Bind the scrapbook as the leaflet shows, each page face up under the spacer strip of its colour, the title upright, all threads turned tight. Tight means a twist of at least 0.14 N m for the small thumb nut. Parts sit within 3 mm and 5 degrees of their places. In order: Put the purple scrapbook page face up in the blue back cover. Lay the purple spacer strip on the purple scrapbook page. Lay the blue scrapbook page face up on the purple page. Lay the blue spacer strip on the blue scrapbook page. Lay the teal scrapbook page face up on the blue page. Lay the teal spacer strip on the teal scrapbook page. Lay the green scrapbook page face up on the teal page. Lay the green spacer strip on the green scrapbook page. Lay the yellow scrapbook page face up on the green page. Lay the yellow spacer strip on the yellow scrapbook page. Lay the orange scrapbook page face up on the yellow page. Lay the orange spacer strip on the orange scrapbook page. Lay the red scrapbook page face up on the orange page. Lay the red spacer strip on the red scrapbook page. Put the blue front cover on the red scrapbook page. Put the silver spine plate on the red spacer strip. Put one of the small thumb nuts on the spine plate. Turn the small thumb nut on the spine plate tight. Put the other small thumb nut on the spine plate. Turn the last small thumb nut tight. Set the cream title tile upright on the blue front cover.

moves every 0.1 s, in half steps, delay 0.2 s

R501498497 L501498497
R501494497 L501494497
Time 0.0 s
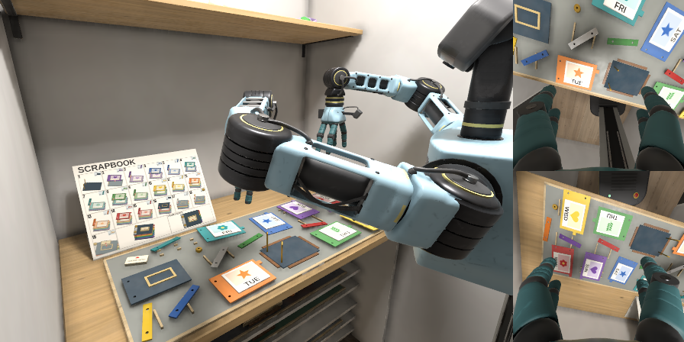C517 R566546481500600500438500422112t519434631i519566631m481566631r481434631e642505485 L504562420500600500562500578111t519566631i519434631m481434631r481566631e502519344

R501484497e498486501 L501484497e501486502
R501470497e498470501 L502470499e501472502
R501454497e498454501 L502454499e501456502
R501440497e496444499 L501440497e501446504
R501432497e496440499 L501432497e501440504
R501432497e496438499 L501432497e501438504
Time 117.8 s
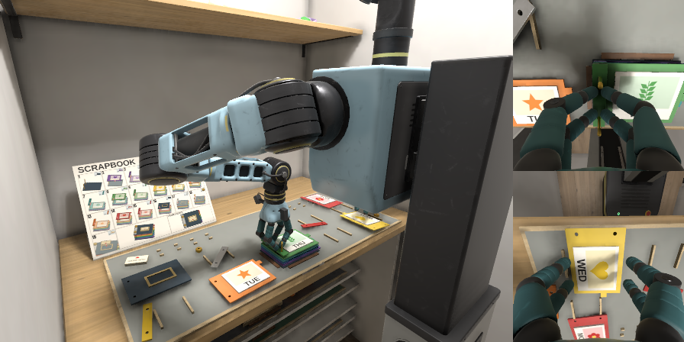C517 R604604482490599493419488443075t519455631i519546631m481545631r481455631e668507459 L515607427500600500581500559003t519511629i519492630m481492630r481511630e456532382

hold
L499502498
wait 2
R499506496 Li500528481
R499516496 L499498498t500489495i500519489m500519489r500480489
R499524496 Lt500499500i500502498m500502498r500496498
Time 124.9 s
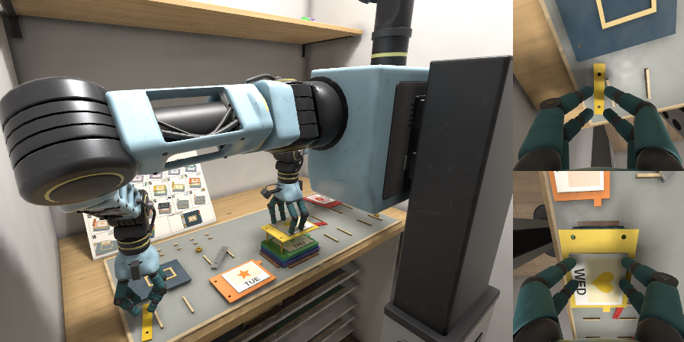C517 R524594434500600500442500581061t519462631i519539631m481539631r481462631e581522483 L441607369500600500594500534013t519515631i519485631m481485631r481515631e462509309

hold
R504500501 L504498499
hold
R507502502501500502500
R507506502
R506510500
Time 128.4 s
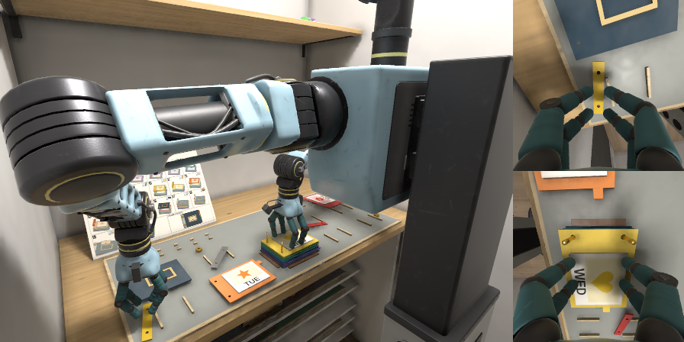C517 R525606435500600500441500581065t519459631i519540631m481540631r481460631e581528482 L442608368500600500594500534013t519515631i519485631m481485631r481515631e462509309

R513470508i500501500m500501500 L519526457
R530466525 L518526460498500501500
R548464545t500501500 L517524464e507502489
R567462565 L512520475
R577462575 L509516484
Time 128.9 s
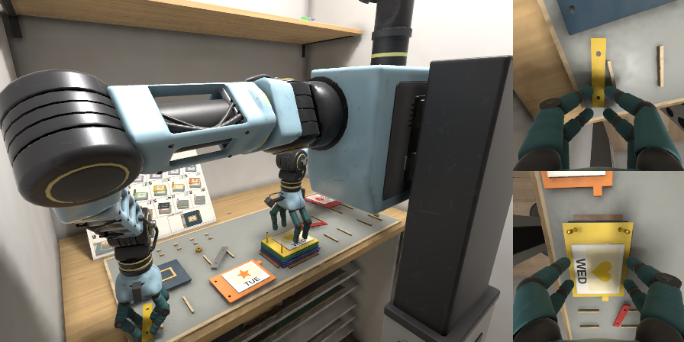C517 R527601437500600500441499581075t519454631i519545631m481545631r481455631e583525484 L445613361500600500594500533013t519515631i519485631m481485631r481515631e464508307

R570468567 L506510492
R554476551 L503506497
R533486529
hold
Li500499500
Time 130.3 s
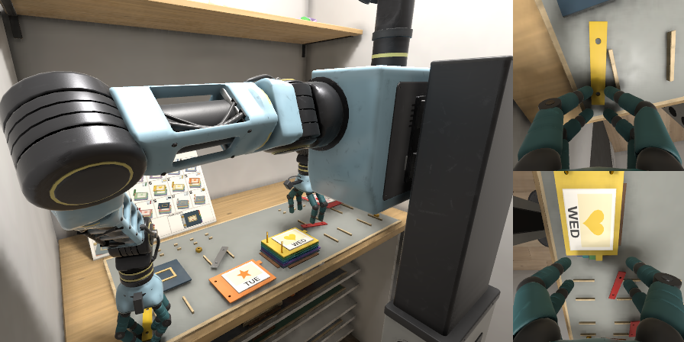C517 R541594451500600500441500581074t519455631i519545631m481545631r481455631e603518490 L446616358500600500594500534014t519515631i519485631m481485631r481515631e464508306

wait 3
Lt500495500m500505500r500495500
hold
Lt500495500m500505500r500495500
Lt500499500m500505500r500495500
Lm500505500r500495500
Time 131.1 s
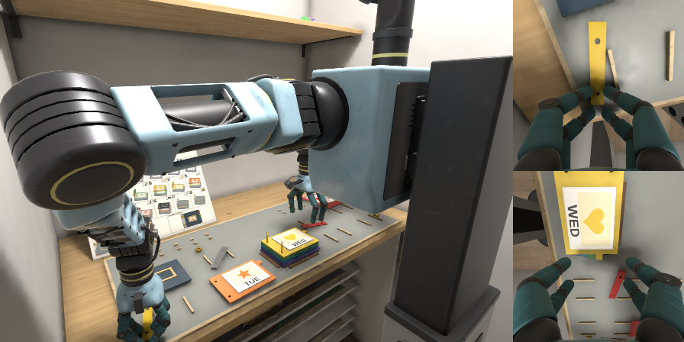C517 R542594451500600500441500581074t519455631i519545631m481545631r481455631e603518491 L446616358500600500594500533012t519513632i519484631m481489631r481511631e464508306

Lm500505500r500495500
Lt500494497i500507497m500506497r500494497
Lt500492497i500509497m500507496r500493496
Lr500493496
Lt500494498i500507498m500507496r500492496
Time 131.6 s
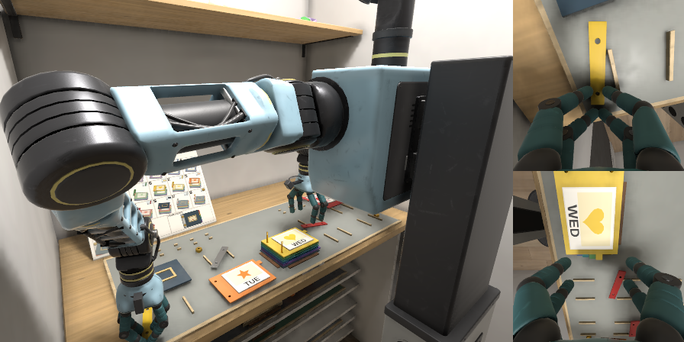C517 R541594451500600500441500581074t519455631i519545631m481545631r481455631e603518491 L446616358500600500594500533009t519511631i519486630m481494631r481506631e464508306

Li500507498m500509496r500491496
Lt500494498i500508497m500510495r500490495
Li500509497m500511495r500489495
Lt500493497i500510496m500512494r500488494
Lt500492496i500512495m500513493r500487493
Lt500491496i500513494m500514492r500486492
Lt500490496i500514494m500515492r500484492
Lt500489495i500515493m500516491r500483491
Li500516492m500518491r500482490
Lt500488494i500518491m500519489r500481489
hold
Lt500486494i500520490m500521488r500479488
Lt500485493i500521489m500522487r500478487
Lt500485492i500522488m500523486r500477486
Lt500484492i500523487m500524485r500476485
Lt500483491i500524486m500525484r500475484
Li500525485m500526483r500474483
R505500502500504500500t500511500i500489500m500490500r500510500 L501496497t500482490i500526484m500526482r500473482
R515502512500510500500t500513500i500488500m500489500r500512500 L502484499t500481489i500527483m500527481r500472481
R531504527500522500500t500512500i500488500m500489500r500511500 L506460506i500528483m500528481r500471480
R553508549500536500500t500512500i500488500m500488500r500512500 L514428523500498500500t500480489i500530482m500529480r500470479
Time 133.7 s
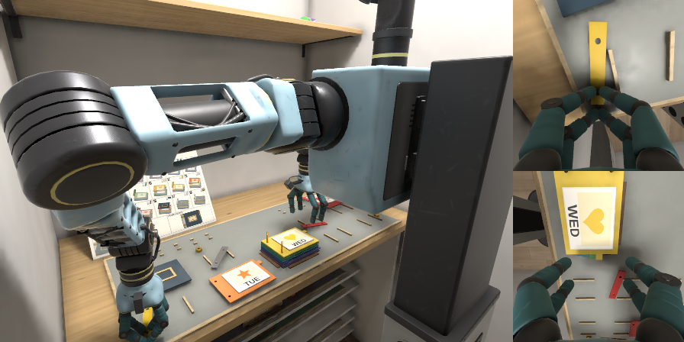C517 R542594451500600500442500581069t519458631i519543631m481543631r481456631e603518491 L446616358500600500594500534003t519508630i519489630m481495630r481505630e464508306

R579512574500552500500t500512500i500488500m500488500r500512500 L531410546500496500500t500479488i500530481m500530479r500470478
R601518596500568500500t500512500i500488500m500488500r500512500 L549414578500492500500
R615520610500580500500t500510500i500487500m500487500r500513500 L567432606500490500500
R621520616500586500500t500505500i500494500m500494500r500506500e649484458 L583456628500488500500
R625522619502588499500t500503500i500494500m500494500r500506500e639480449 L596474636500488500500
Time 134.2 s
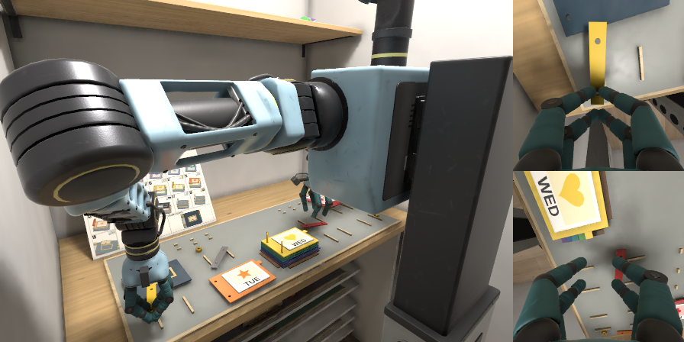C517 R552596462500600500465500594030t519478631i519524631m481526632r481475631e620517490 L449603364500600500594500535003t518508630i519489630m481495630r481505630e467506303

R625522621502588499500t500505499i500493498m500492498r500507498 L608484634500486500500
R627522621502588499500t500501500i500497500m500496500r500503500 L617488628500486500500
R627520621502588499500m500499500r500501500 L626488619502486499500e432536651
R627520621501588497500 L635490607502486499500e447536663
R627520621501588497500i500501500 L643490594502486499500
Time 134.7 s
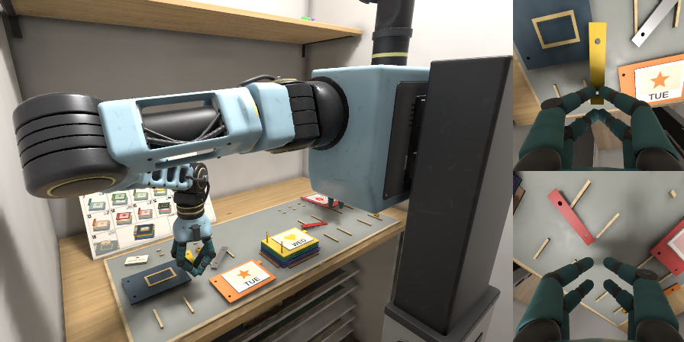C517 R576600486499600500525500597011t519486631i519514631m481514631r481485631e647514480 L468597390500600499590501544003t519508630i519489630m481495630r481505630e453513322

R621520614502584499500 L652490582502486499500
R610518603502578499500 L661490573502486499500
R592514586502564499500 L662490562502486499500
R567510563502546499500 L651490551501486497500e541542664
R542506540502530499500 L628494538501488497500e547536634
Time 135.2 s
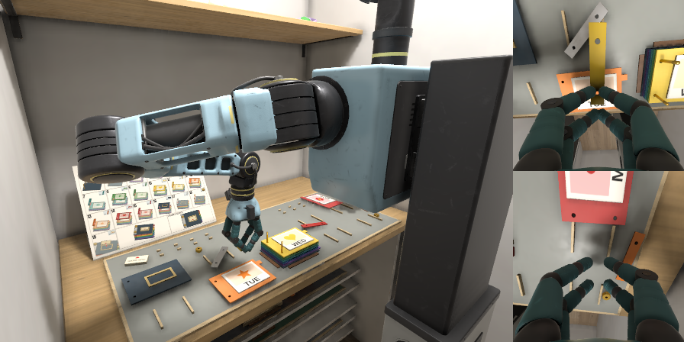C517 R601605509500600500575501566014t519485631i519515631m481515631r481485631e657513472 L496596410499600499585501552003t519508630i519489630m481495630r481505630e446521356

R522504520 L594500526
L560504515
L532504506501498497500
hold
hold
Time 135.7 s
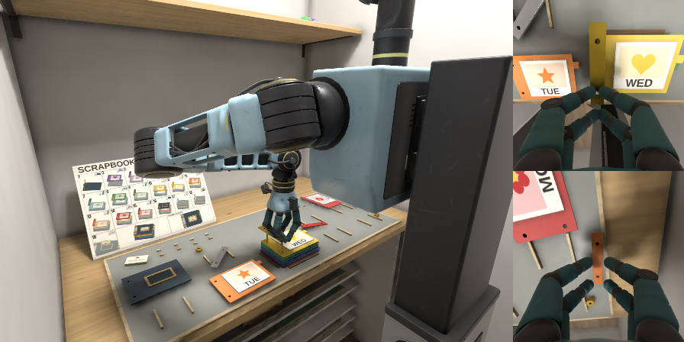C517 R610606518500600500588500548014t519485631i519515631m481515631r481485631e658513471 L520595418499600499582501558003t519508630i519489630m481495630r481505630e454529382

hold
hold
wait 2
R496496495 L496502495
hold
hold
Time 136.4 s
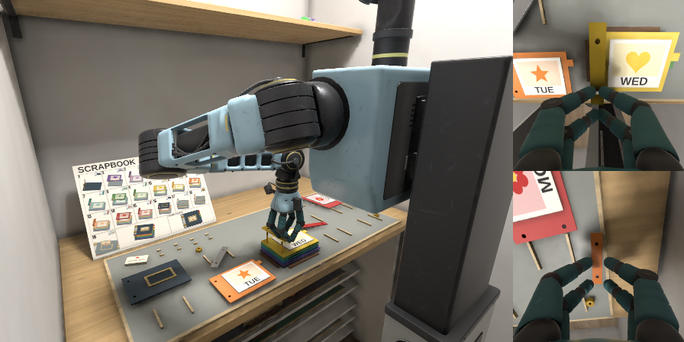C517 R610606518500600500588500548014t519485631i519515631m481515631r481485631e658513472 L522595419500600499581500558003t519508630i519489630m481495630r481505630e455529384

hold
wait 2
L499500498501498502500
L499500498503498501500
L499504498
L499508498
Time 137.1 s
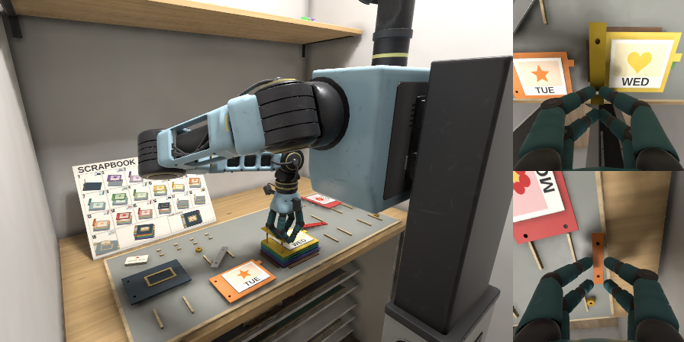C517 R610606518500600500588500548014t519485631i519515631m481515631r481485631e658513472 L522596418500600499581500559003t519508630i519489630m481495630r481505630e455529383

L499512498
L501514497
L501514497
L501514496
L499514496
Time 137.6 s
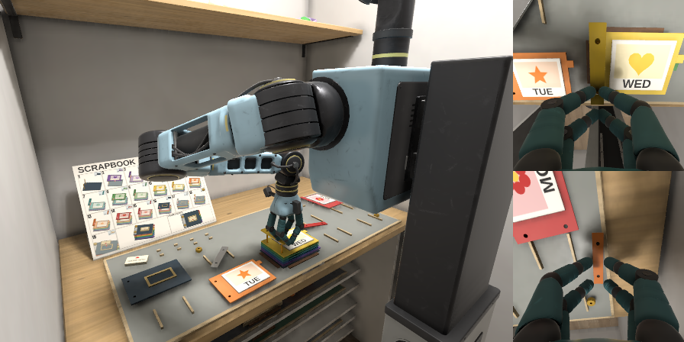C517 R610606518500600500588500548014t519485631i519515631m481515631r481485631e658513472 L522598418500600500581500559003t519508630i519489630m481495630r481505630e455530383

L499516496
L499516498
L499516498
L499514498
L499514498
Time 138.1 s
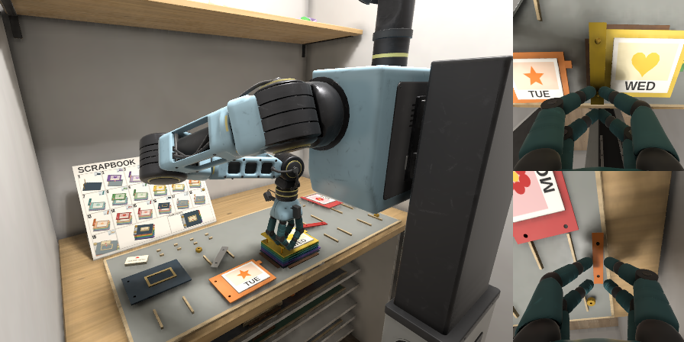C517 R610606518500600500588500548014t519485631i519515631m481515631r481485631e658513472 L522601418500600500581500559003t519508630i519489630m481495630r481505630e456532383

L499514498
L501514497
L501514496
L499514496
L499514498
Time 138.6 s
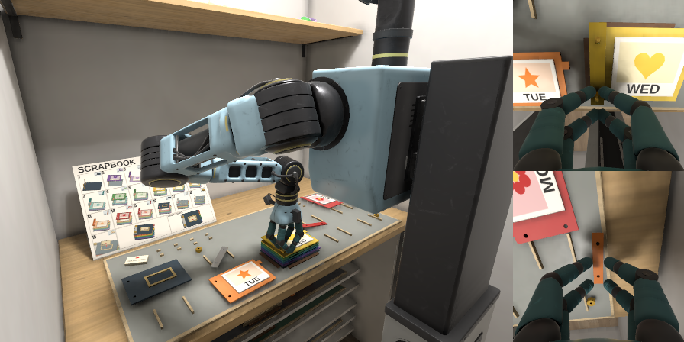C517 R610606518500600500588500548014t519485631i519515631m481515631r481485631e658513472 L522604418500600500581500559003t519508630i519489630m481495630r481505630e456533383

L499510498
L499506498
hold
L499502498
hold
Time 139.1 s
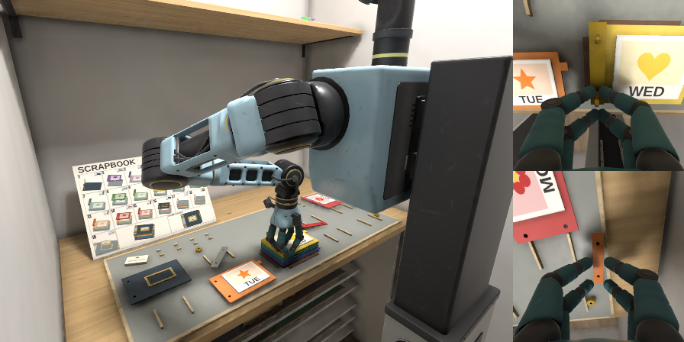C517 R610606518500600500588500548014t519485631i519515631m481515631r481485631e658513472 L522606418500600500581500559003t519508630i519489630m481495630r481505630e456534382

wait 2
L499498498t500482490i500528483m500526482r500473481
Lt500494496i500515492m500511492r500488492
Lt500507501i500498500m500492500r500508500
L499496496t500512501i500491501m500485501r500515501
L501490497t500513502i500489502m500486502r500514502
L501484497t500507501m500491502
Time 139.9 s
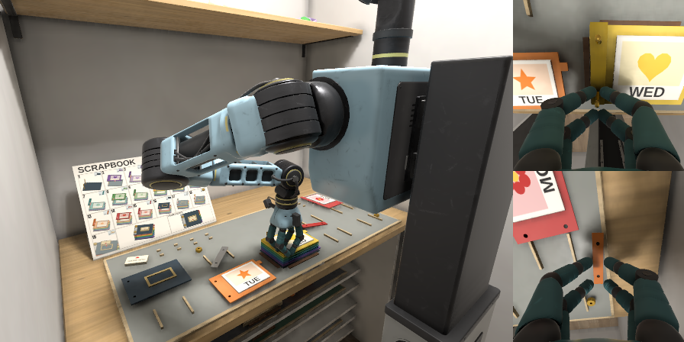C517 R610606518500600500588500548014t519485631i519515631m481515631r481485631e658513472 L522606418500600500581500559005t519511630i519489629m481492629r481508629e456534382

L501474497i500497501
L499464496
L497448497
L495440498500496500500
L484452497500480500500
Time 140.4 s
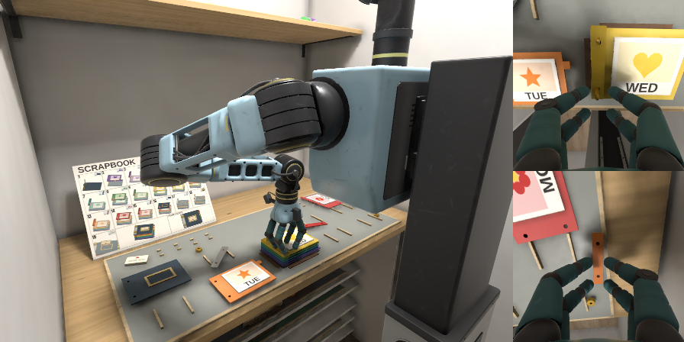C517 R610606518500600500588500548014t519485631i519515631m481515631r481485631e658513472 L522602418500600500581500559024t519521631i519480631m481480631r481520631e456533383

L466472495500462500500
L442490491498434501500
L421500485500410500500
L408506473500388500500
L404508462500376500500
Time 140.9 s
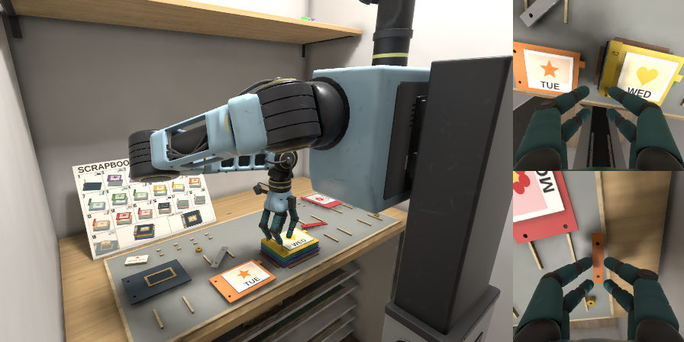C517 R610606518500600500588500548014t519485631i519515631m481515631r481485631e658513472 L516594418500600500564500577024t519521631i519480631m481480631r481520631e453529378

L409510445500370500500e479482380
L417512432500368500500
L431524425500378500500
L444534424500392500500
L459540438498418501500
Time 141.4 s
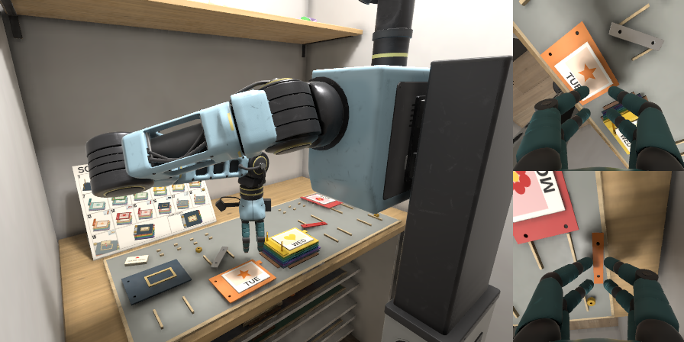C517 R610606518500600500588500548014t519485631i519515631m481515631r481485631e658513472 L498596409501600501483499599024t519521631i519480631m481480631r481520631e447527355

L471538455498442501500
L484528474498466501500
hold
hold
hold
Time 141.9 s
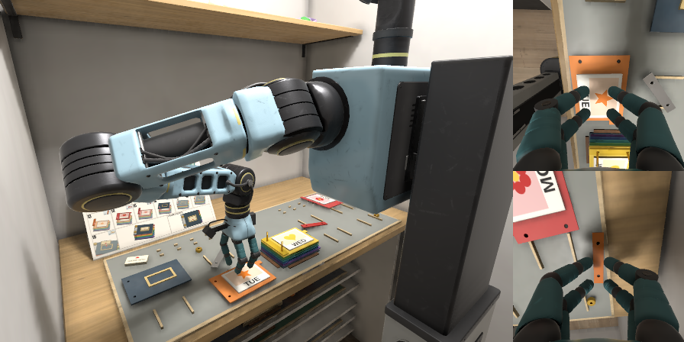C517 R610606518500600500588500548014t519485631i519515631m481515631r481485631e658513472 L491603399500600500439500580024t519521631i519480631m481480631r481520631e449525340

hold
L501508497t500505500i500494500m500494500r500506500
L499518498t500517500i500482500m500482500r500518500
L499526498t500523500i500477500m500476500r500523500
L497530499
L497532499
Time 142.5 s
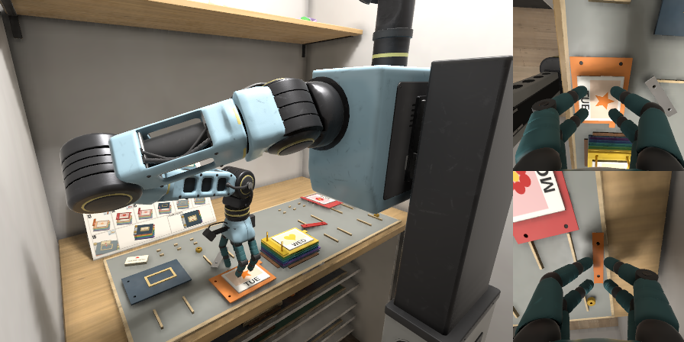C517 R610606518500600500588500548014t519485631i519515631m481515631r481485631e658513472 L491605399500600500438500579036t519527631i519474632m481474632r481526631e449526339

L497532499501500502500
L497530499r500502500
L499524498
L499518498
L501512497
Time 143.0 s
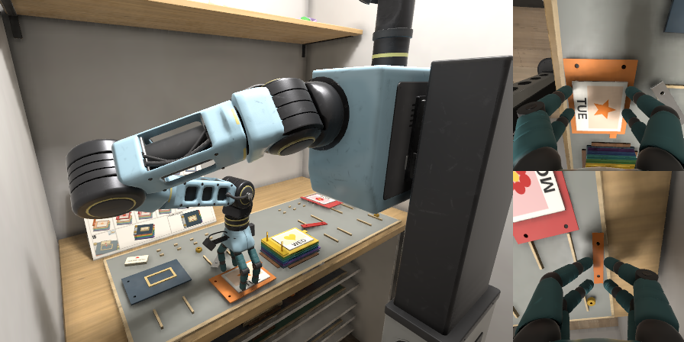C517 R610606518500600500588500548014t519485631i519515631m481515631r481485631e658513472 L490611399500600500438500579071t519544631i519457631m481456631r481544631e449528341

Li500499500
hold
hold
Lt500489500r500489500
Lt500493500i500509500m500510500r500490500
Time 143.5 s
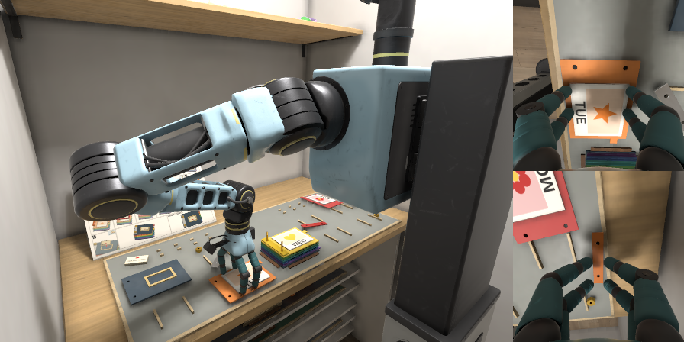C517 R610606518500600500588500548014t519485631i519515631m481515631r481485631e658513472 L490613399499600500438499579073t519545631i519455631m481455631r481545631e449529341

Li500510500m500510500
hold
Lt500494499i500513499m500513499r500490499
Lt500492499i500513499m500514499r500488499
Li500513499m500513499r500487499
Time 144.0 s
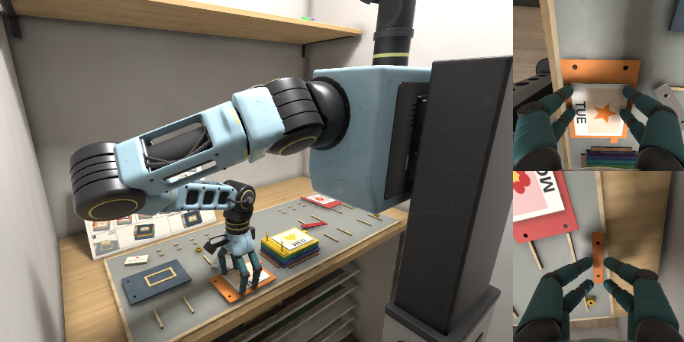C517 R610606518500600500588500548014t519485631i519515631m481515631r481485631e658513472 L490613399499600500438499579065t519540631i519458631m481458631r481540631e449529341

Lt500492500i500512499m500512499r500486499
Lt500491500i500514499m500514499r500485499
L499498496t500490499i500515498m500515498r500483498
L499484498t500489499i500517498m500517498r500482498
L501458508t500488499i500518498m500518498r500480498
L506422530t500487498i500520497m500520497r500479497e490478519
L513404561t500486499i500521497m500521497r500478497e487482553
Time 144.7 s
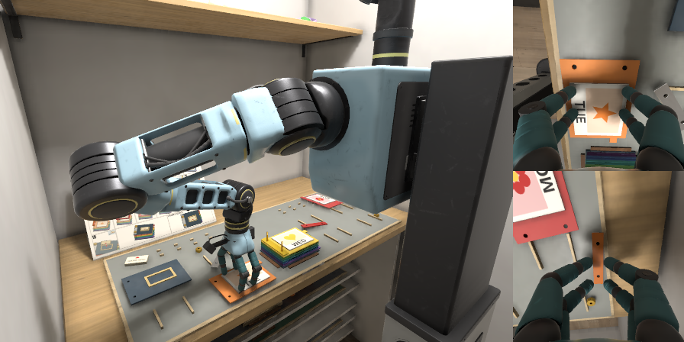C517 R610606518500600500588500548014t519485631i519515631m481515631r481485631e658513472 L490613399500600500438500579061t519539631i519462631m481462631r481539631e449529341

L524404598500502500500t500485498i500523496m500523496r500477496
L542424625t500484498i500524496m500524496r500475496
L563452637t500483498i500526495m500526495r500474495
L589474628500502500500i500527495m500527495r500472495
L619488609502504499500t500482497i500528494m500528494r500471494
